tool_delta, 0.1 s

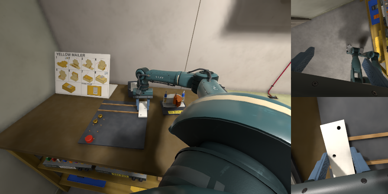R -15 471 518, -1 98 -21, -100 0 0, 49. L -559 140 -150, 0 100 0, 67 0 74, 110. Base. Head -48 37. Camera 499, 0 60 80, 100 0 0

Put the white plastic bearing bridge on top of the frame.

R501500496500500500489 B500500500
